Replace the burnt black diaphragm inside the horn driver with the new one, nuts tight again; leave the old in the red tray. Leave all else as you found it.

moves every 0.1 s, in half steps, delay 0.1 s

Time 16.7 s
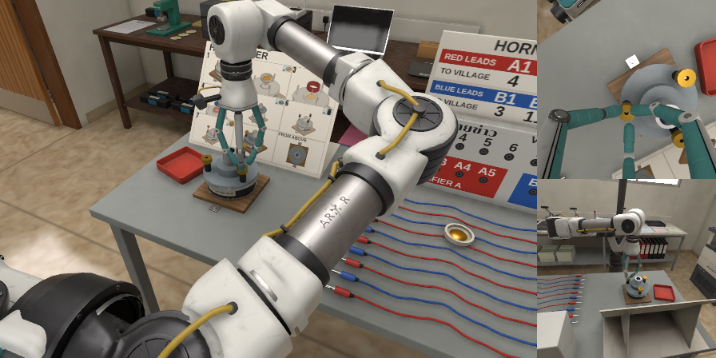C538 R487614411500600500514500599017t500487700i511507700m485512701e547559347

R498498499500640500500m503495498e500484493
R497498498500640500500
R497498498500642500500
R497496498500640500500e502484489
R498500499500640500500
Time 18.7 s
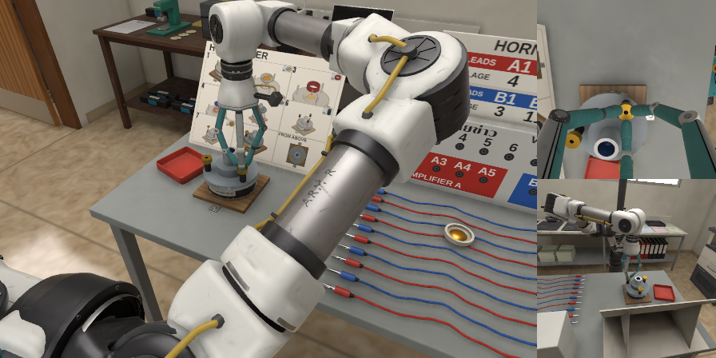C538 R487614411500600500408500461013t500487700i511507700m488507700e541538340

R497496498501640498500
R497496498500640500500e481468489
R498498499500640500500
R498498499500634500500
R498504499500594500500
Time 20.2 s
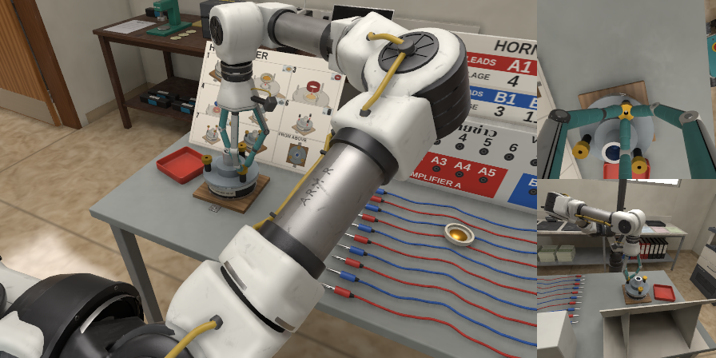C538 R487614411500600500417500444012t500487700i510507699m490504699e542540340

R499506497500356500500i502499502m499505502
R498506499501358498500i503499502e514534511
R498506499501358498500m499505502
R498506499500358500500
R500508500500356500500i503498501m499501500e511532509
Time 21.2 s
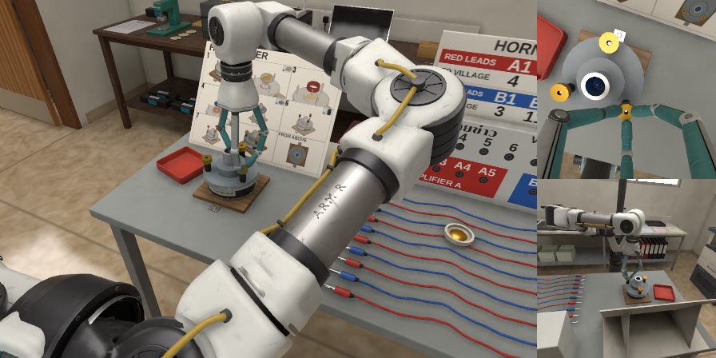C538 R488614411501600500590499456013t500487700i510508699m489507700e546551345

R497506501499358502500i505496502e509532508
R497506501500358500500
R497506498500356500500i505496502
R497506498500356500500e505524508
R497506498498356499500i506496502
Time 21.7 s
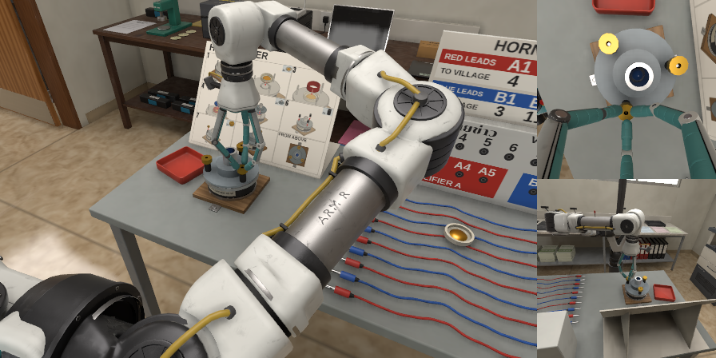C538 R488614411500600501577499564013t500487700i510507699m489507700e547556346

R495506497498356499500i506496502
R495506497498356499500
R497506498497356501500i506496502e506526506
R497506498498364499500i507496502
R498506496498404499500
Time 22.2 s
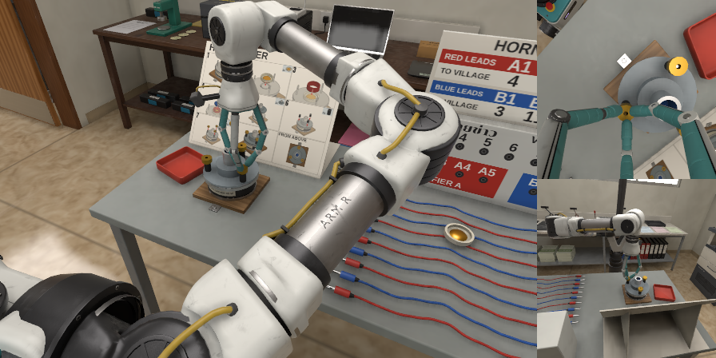C538 R487614411500600501495499600012t500487700i510506699m489507700e547560347

R498506496498448499500
Ri508498502
hold
hold
R499500497
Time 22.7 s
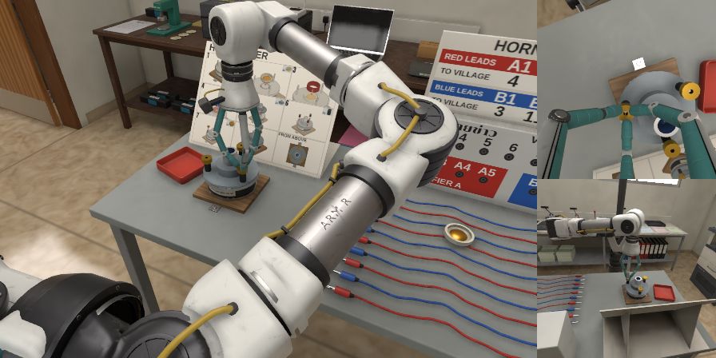C538 R487614411499600500473499596012t500487700i510505699m489507700e547561348

R499492497498506499500i508499503
R498492496498544499500
R497494498499590497500i505501502
R497496498501624498500i496502499e499484495
R498496499501636498500i494502498
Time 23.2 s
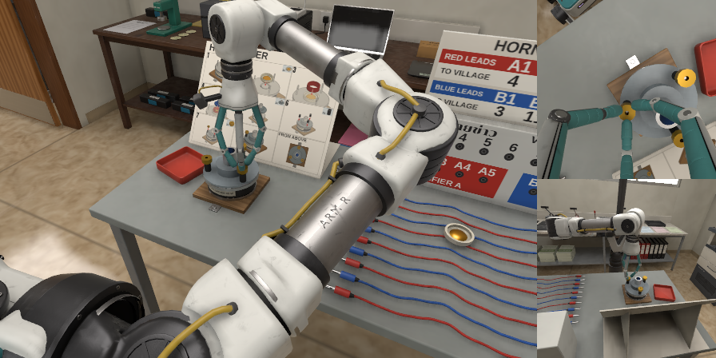C538 R487613411500600500514500599016t500487700i517505702m489507700e547559348

R498496499500640500500
R498498499500640500500i497500499e502484489
R498498499500642500500
R497498498500640500500
R497498498500640500500e500486493
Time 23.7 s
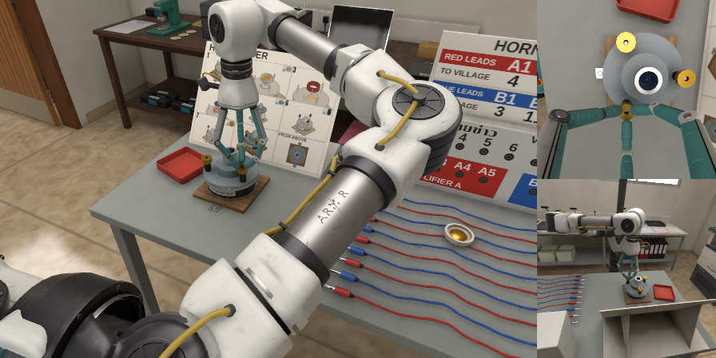C538 R487613410500600499593500538013t500487700i511506700m489507700e546554346

R498500499501640498500
R498498499501640498500e496476491
R498498499501642498500
R497496498502642501500
R497498498500640500500
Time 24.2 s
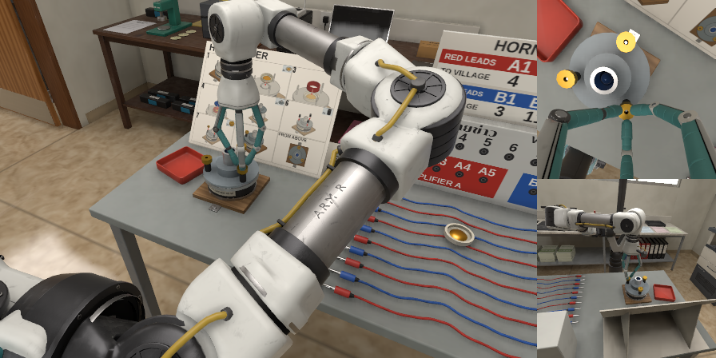C538 R487613411500600500579500439013t500487700i511506700m489507700e545549344

R498498499500640500500e496480491
R498498499500640500500
R498498499501640498500
R497498498501640498500e493474489
R497498498500640500500
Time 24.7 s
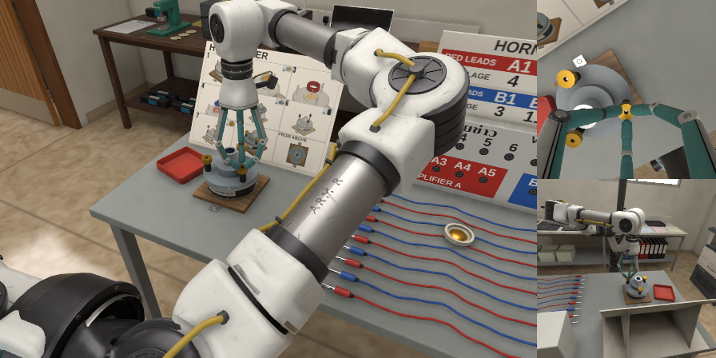C538 R488613411500600500487500401013t500487700i511506700m489507700e544544342

R497498498500642500500
R497498498500640500500e489474491
R497498501500640500500
R498498499500640500500
R498498499500640500500
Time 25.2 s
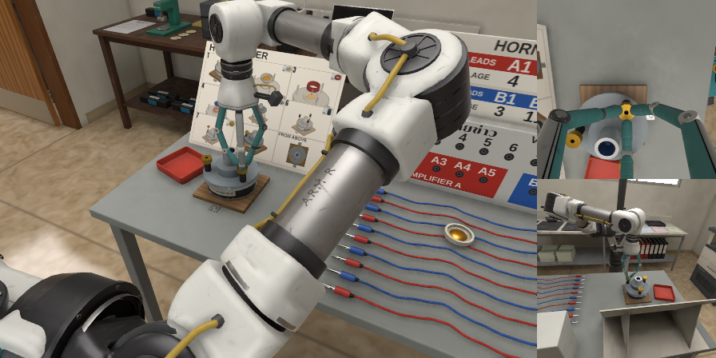C538 R487613411500600500408500461013t500487700i511506700m489507700e541538339

R498500499500640500500e483470490
R497496498500640500500
R497496498500642500500
R498498499500634500500
R498506499500594500500
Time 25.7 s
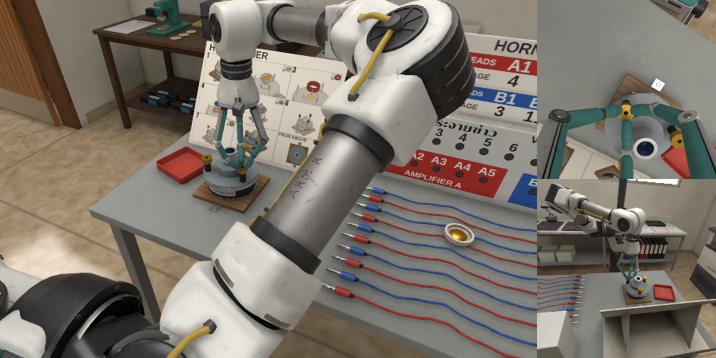C538 R487613411500600500420500560013t500487700i511506700m489507700e537530337

R498510499500542500500
R498510499500468500500
R498508499500412500500e516528512
R498506499498374499500e521536515
R497506498498360499500
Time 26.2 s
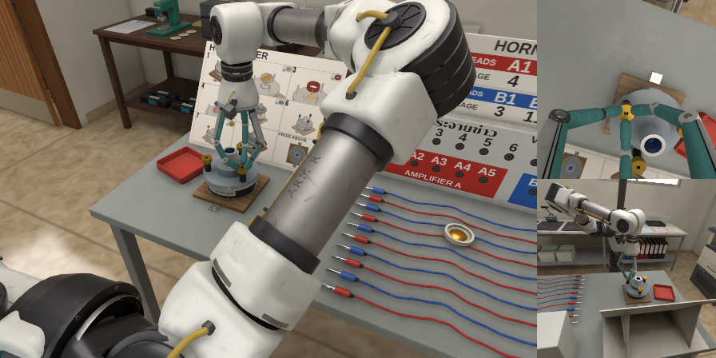C538 R487614411500600500410500543013t500487700i511507700m489505699e538532337

R499506497498358499500m500502501
R499506497500356500500m500503501
R499506497500356500500e517538515
R499506497498356499500m500504502
R498506499498358499500
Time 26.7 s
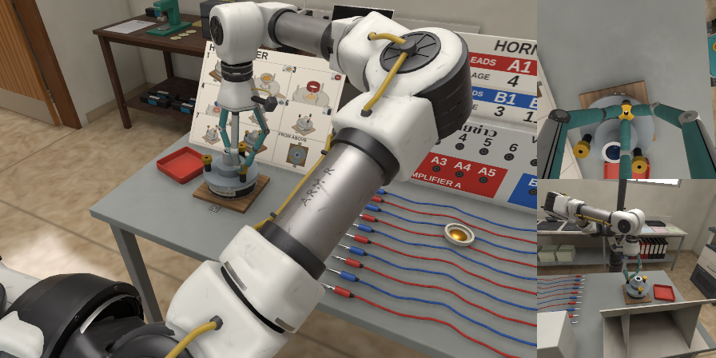C538 R487614411500600500417500444013t500487700i511507700m489504699e542539340

R498506499498358499500
R499506497500356500500i499499499m499505502e514534511
R499506497501356498500m499505502
R499506497501356498500i498498499
R499506497501356498500m499506502
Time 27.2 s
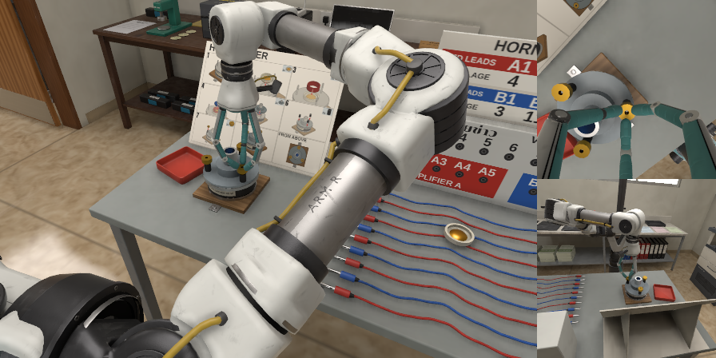C538 R487614411500600500507500400013t500487700i512507700m490505699e544546342

R500506500498356499500m498506502e509530512
R501506498498358499500i497497499
R500506500500358500500
R500506500500358500500i496497499m497506503
R498506499500356500500e508532510
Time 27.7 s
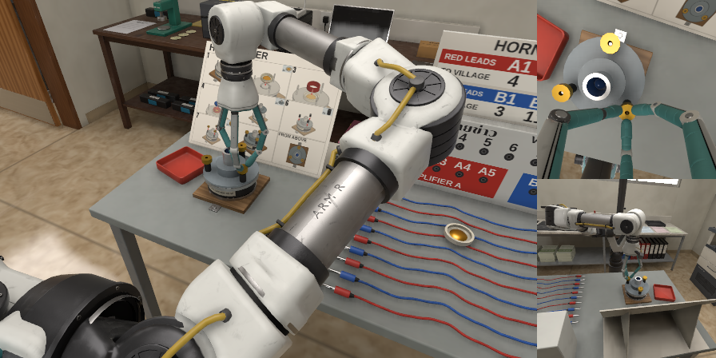C538 R487614411500600500590500456013t500487700i512508700m490506699e546551345

R498506499501356498500
R498506499500356500500e506522506
R500506500500356500500i496496498
R500506500500358500500m497505502
R498506499500358500500i496496498
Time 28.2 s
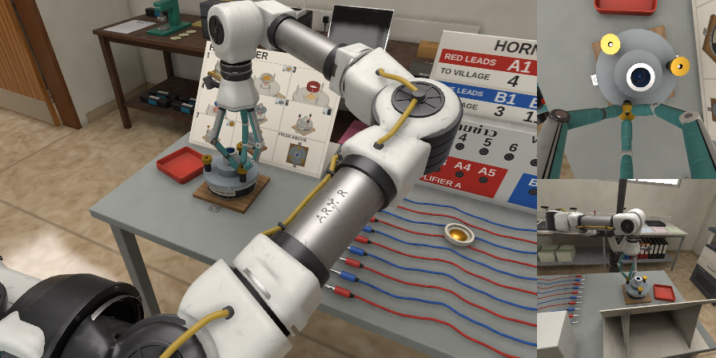C538 R487614411500600500583500556014t500487700i512507700m489507699e546555346

R498506499500358500500i496496498e509530505
R500506500500356500500i498498499
R499506502500356500500i502502501e508524502
R500506500499364502500
R500506500500404500500
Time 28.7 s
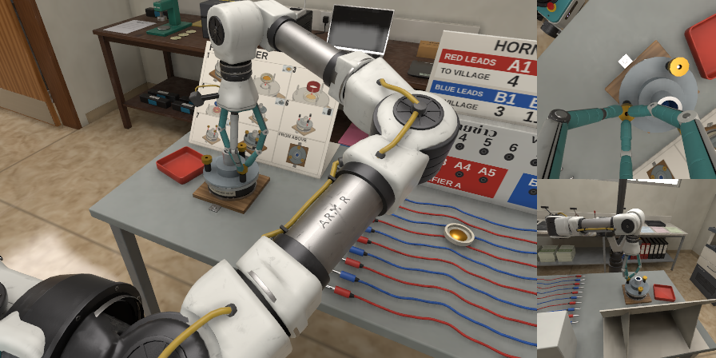C538 R487614410500600500495500600012t500487700i510505699m488506699e547559348

R497506501500448500500i501501501
R497506501
Rm498506503
hold
Ri502501501
R497500501m499506502
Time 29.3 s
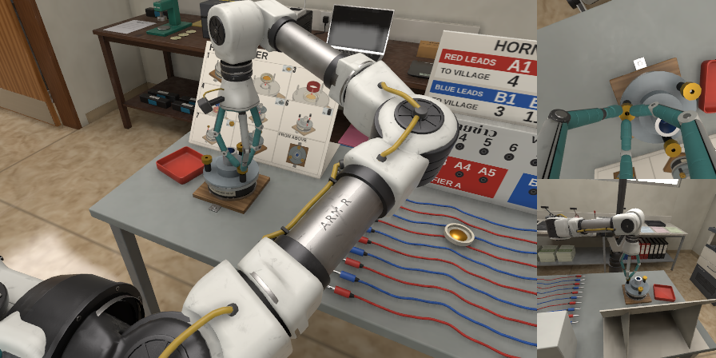C538 R487614410500600501473499596012t500487700i510506699m489506700e547560348

R497494501497506501500i502501500
R497494501497544501500
R497494501500590500500i500501500e498486496
R498496496501624498500i499500500m500497499
R498496496501636498500m501495498
R498498496500640500500e500484493
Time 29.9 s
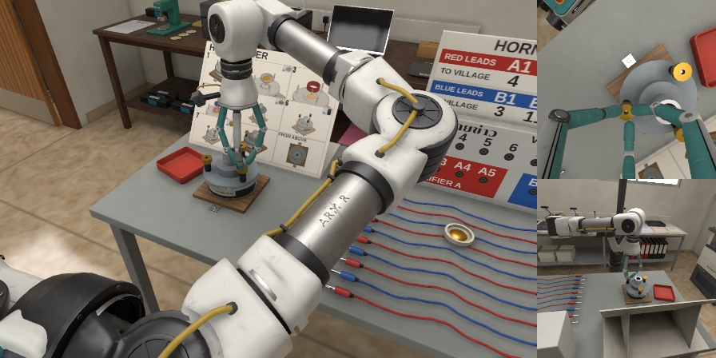C538 R487613411501600500524500597015t500487700i511507700m488510701e547557347

R500498500500640500500
R498496499502640501500
R497498498502640501500e501484491
R498500499500640500500
R497498501500642500500
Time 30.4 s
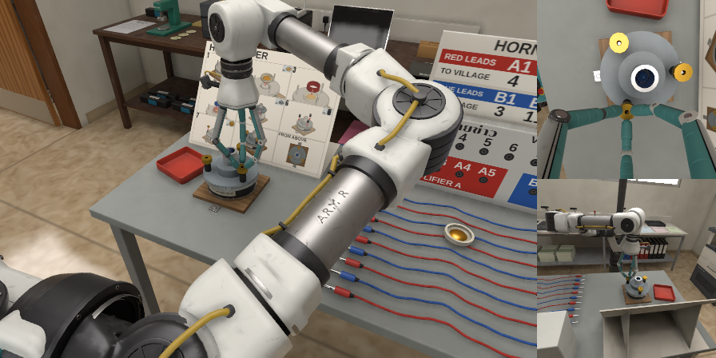C538 R487613411500600500596500528013t500487700i511507700m489507700e546553345

R497498498500642500500e496480495
R498498499501640498500
R497498498501640498500
R497496498501640498500
R498498499500640500500e494476490
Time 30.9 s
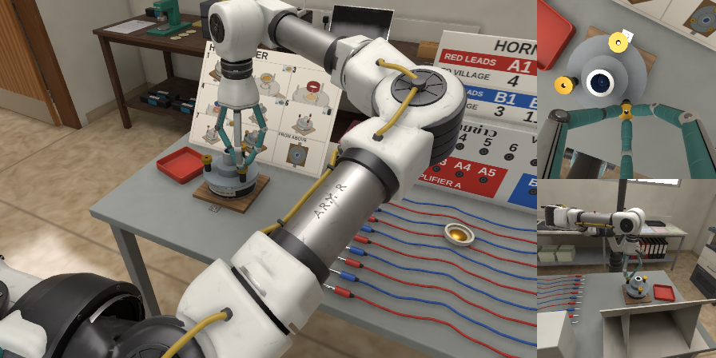C538 R487613411500600500573500431013t500487700i511507700m489507700e545549344

R498498499500640500500
R498498499500640500500
R497498498500642500500
R498498499500640500500e492476490
R497498498500640500500
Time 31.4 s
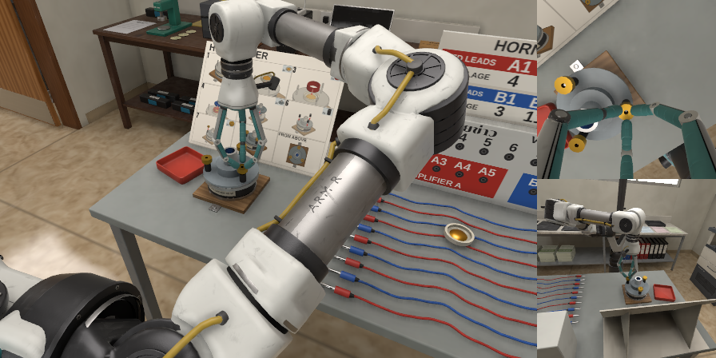C538 R487613411500600500477500403013t500487700i511507700m489507700e544543341

R497496498501640498500
R496498500501640498500
R498498499500640500500e485474494
R497498498500640500500
R499498497500642500500
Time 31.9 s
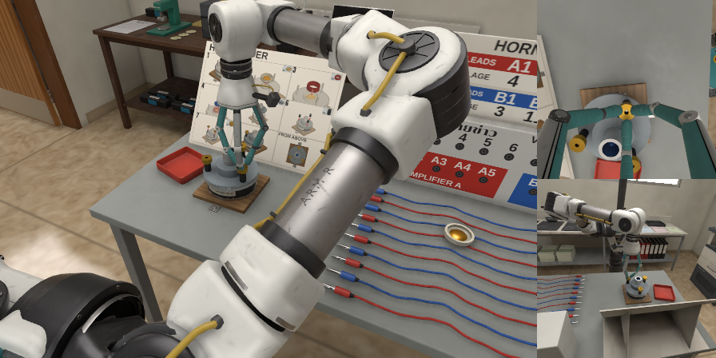C538 R487613411500600500404500471013t500487700i511507700m489507700e540536339

R497498498500642500500e481468489
R498498499500640500500
R498498499500632500500
R498504499500594500500
R498510499500542500500
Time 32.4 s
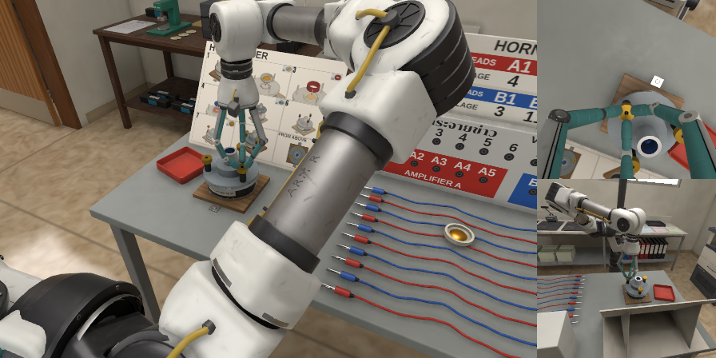C538 R487613411500600500425500566013t500487700i511507700m489507700e536529336

R497512501500470500500
R498506499500414500500
R497506498500378500500e522536513
R497506498500364500500
R497506498498360499500
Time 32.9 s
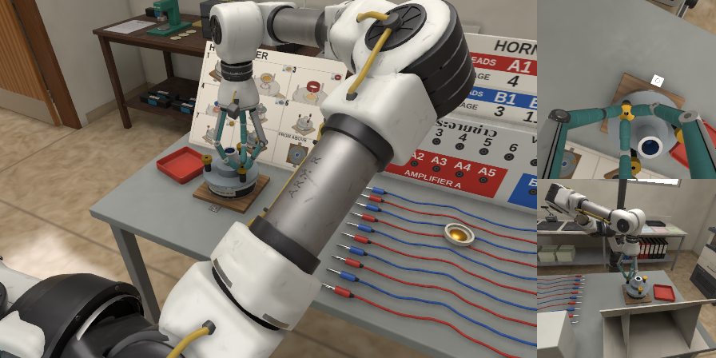C538 R487614411500600500406500535013t500487700i511507700m489504698e539533338

R498506499498360499500m500504502
R498506499498360499500e518540517
R499506497500360500500m500505502
R499506497500360500500
R499506497498360499500i499499500m499506502e516536512
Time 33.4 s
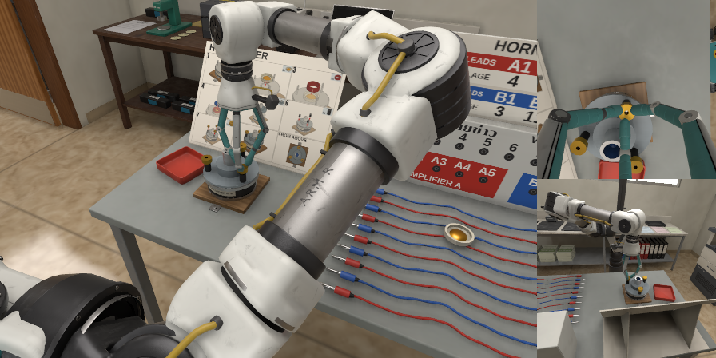C538 R487614411500600500421500439013t500487700i512507700m489504699e543541340

R499506497499360497500
R498506496499360497500m499506503
R499506497500360500500m499507503e510530511
R499506497498360499500i498498499
R501506498500360500500m498507502
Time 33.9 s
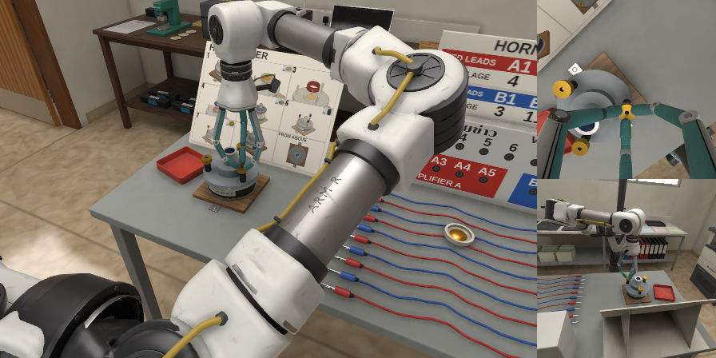C538 R487614411500600500521500402013t500487700i512507700m490505700e544546342

R499506497501360498500m498507502
R501506498500360500500
R500506500501360498500e508530510
R500506500498360499500
R500506500500368500500
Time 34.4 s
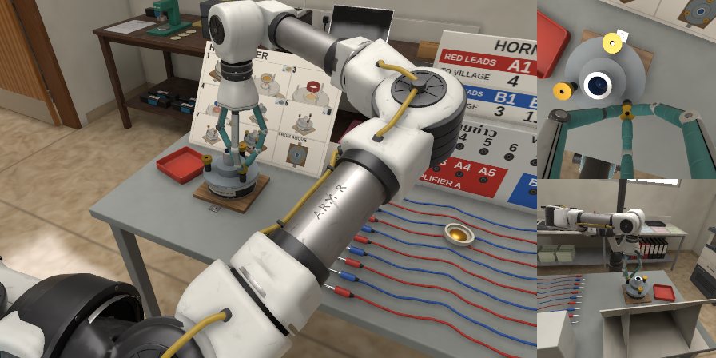C538 R487614411500600500590500457013t500487700i511507699m489508700e546551345

R498506499500406500500m498503501
R500506500500450500500
Ri499498500m499502500
R498506499m499501500
hold
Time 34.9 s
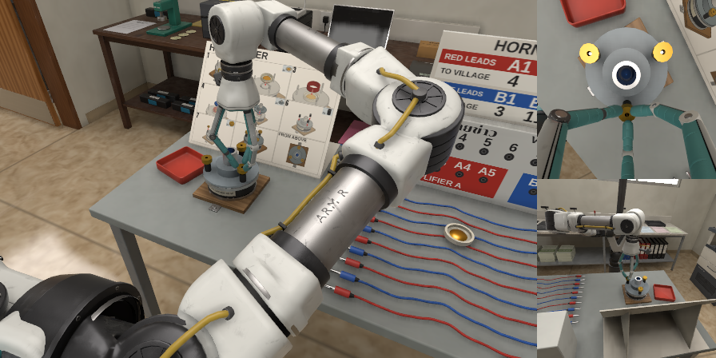C538 R487614411500600500600500507014t500487700i510507699m488509700e546554346

hold
R499500497t500497500i502500501m496502501
R499494497500506500500t500490500i508503501m490505501
R499494497500544500500t500487499i512505500m487506500e500486493
R498494499500582500500t500493500i510506500m494502499
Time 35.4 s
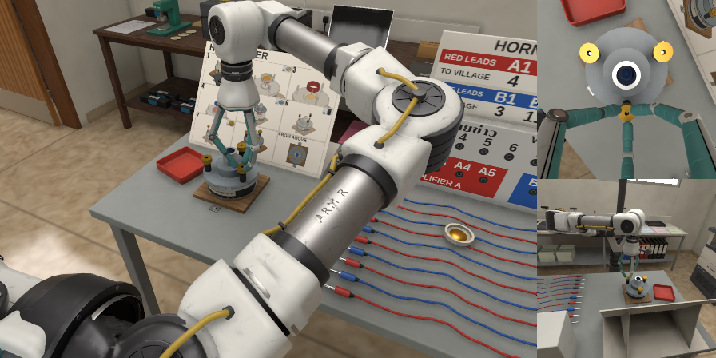C538 R487614411500600500600500501032t500477699i518509700m480513700e546553345

R497502498501578498500t500499500i503503500m500499499
R496512500
R498520499
R498520499500502500500
R498514499i499500500
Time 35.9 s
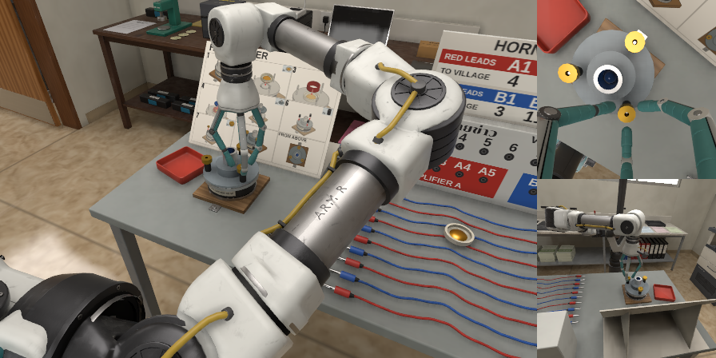C538 R487616411500600500594500467035t500476699i521512700m479512699e546552345

hold
hold
hold
Rt500502500i497498500m502498500
Rt500508500i496497500m507496500
Rt500505500i496497500m504497500
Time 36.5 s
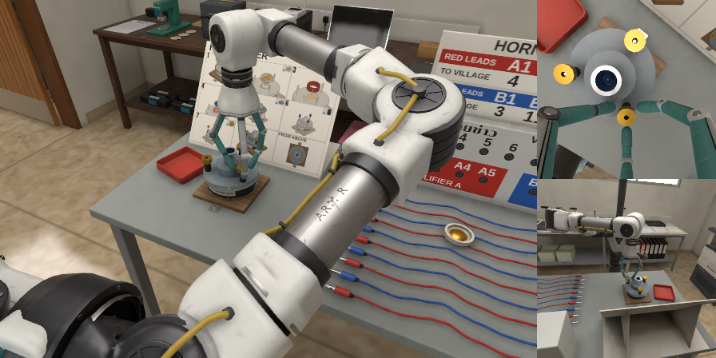C538 R487617411500600500594500467031t500478699i519511700m481511699e546553345

Rt500505500i495497500m504498500
Rt500501500i499500500m501500500
Rt500506498i493496497m508495497
Rt500511496i486492494m514491494
Rt500511496i485491494m515491494
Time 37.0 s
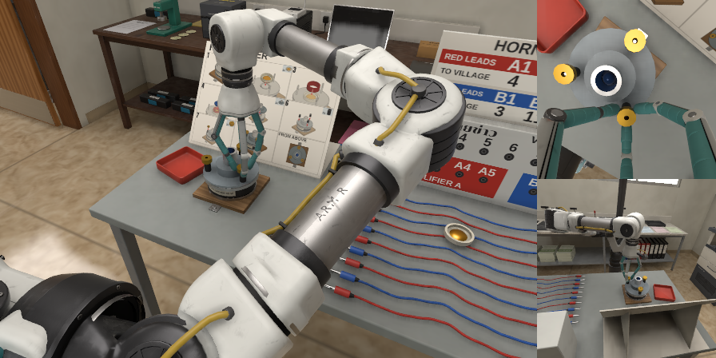C538 R487617411500600500594500467021t500484699i515508699m485508699e546553345

R497498498i487492495m514492495
Ri487492495
R497498498500492500500
R497498498500454500500
R498498499500410500500
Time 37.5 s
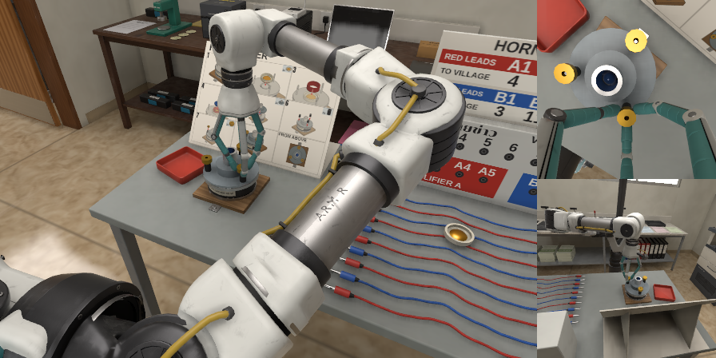C538 R487617411500600500597500474020t500484699i515508699m486509699e547553345

R498496499500376500500e505524508
R498496499500372500500t500511497i485492495m514490495
R497494498500406500500t500512496i483491493m516489493
R497492498t500514495i481490492m519488492
Rt500515495i481489492m520488492
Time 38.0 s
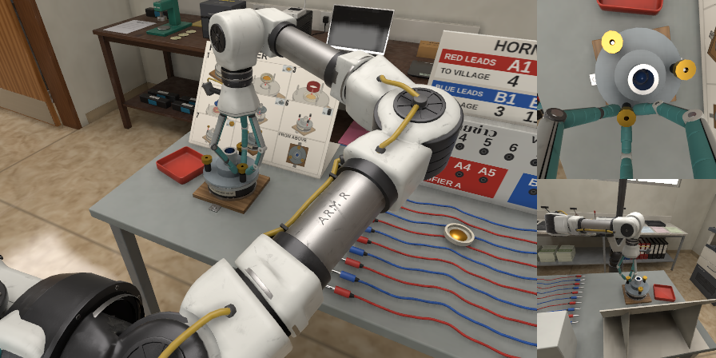C538 R487617411500600500588500547020t500485698i514508699m486508699e547557346

Rt500509497i487493496m514492495
hold
R498496499
Ri487492495
R497494498
R497478498
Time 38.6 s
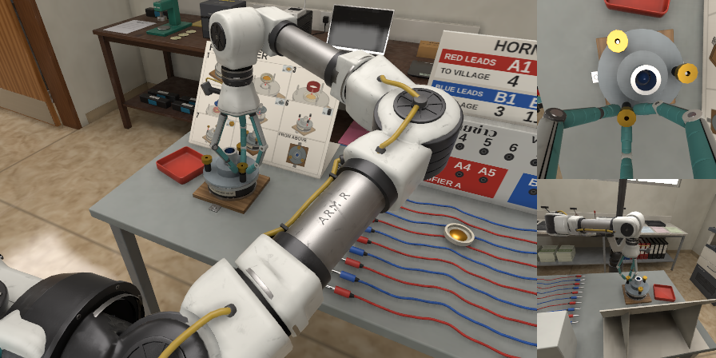C538 R487616411500600500588500547020t500484698i514508699m486509699e547556346

R500458496500502500500
R514440488500524500500e504474481
R530438476500546500500e516472465
R556456461501566498500e534478446
R572480449500572500500
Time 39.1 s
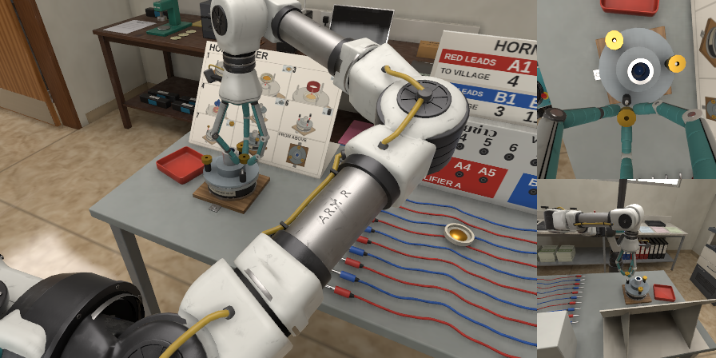C538 R491607408500600500594500533020t500484698i515508699m486509699e549551341

R580500443498572499500
R580510443498570499500
R576518445498568499500
R575526447500568500500
R575540447500572500500e549528420
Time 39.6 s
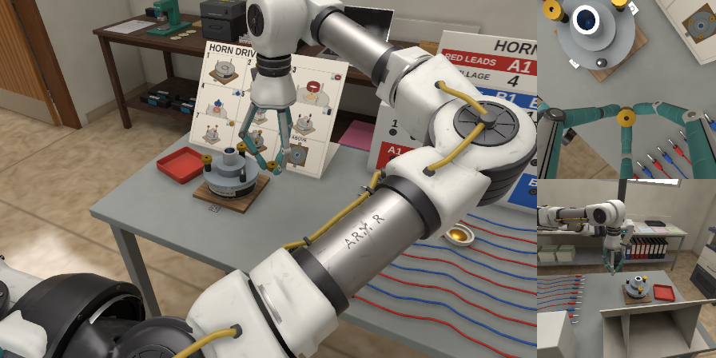C538 R508608397500600500598500480020t500484698i514508699m486509699e561554325

R574556449498576499500
R566578451498584499500
R557596459498588499500
R541604471499584497500
R523596481499574497500t500511497i484492494m516490494e519538472
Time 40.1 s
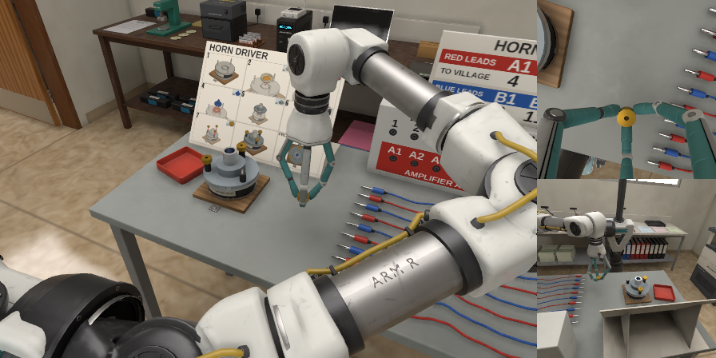C538 R523624387500600500570500428020t500484698i515508699m486509699e569563311

R508580491501552498500t500513496i482491493m518488493e512528484
R500560496500534500500t500509497i486493495m514491494e508520491
R499536497i487493495
hold
hold
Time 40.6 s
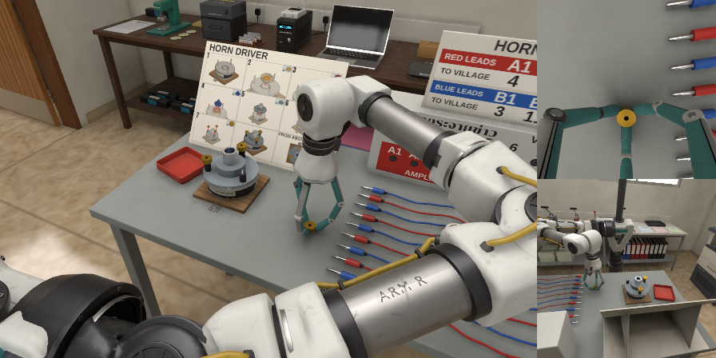C538 R525639385500600499544499410020t500484698i514508699m486508699e571567309

hold
Rt500507498i490495496m511494496
Rt500502499i497498499m504498499
Rt500499500i501500500m499500500
Rt500499500i501501500m499500500
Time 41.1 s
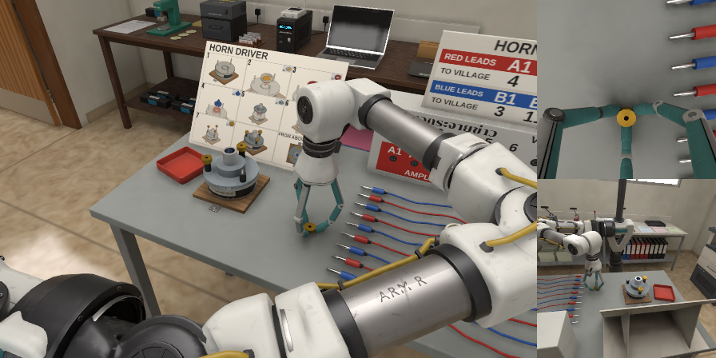C538 R525639385500600499544499410022t500483699i515509699m485509699e571567309

Rt500498500i501501500m498501500
Rt500498500i502501500m498501500
Rt500497500i502501500m498501500
Ri503502500m498501500
Rt500497500m498501500
Ri502501500m498501500
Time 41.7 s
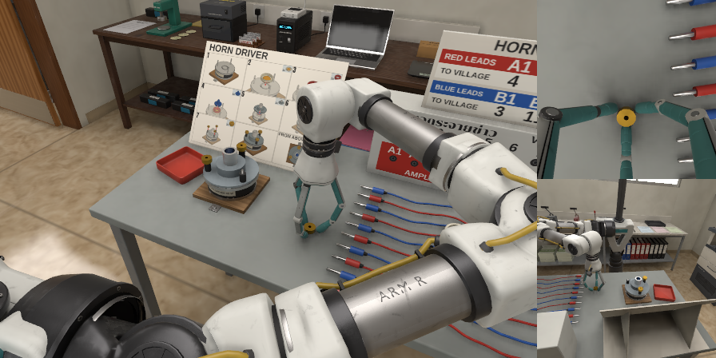C538 R525639385500600499544499410030t500479699i519511699m481510699e571567309

R496494500t500499501
R496480500501504498500t500499501
R496460500501508498500
R496432500502518501500
R495414501502530501500
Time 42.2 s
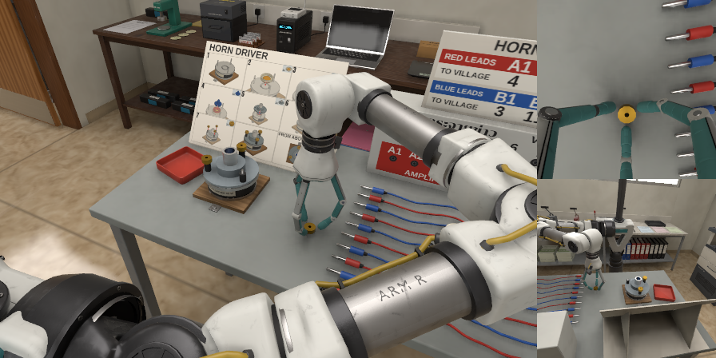C538 R525634385500600500540500408034t500477700i520512699m480511699e570565309

R491402504500538500500
R483398506498542499500e483454513
R474398513498542499500
R467400517500544500500
R456406523500544500500
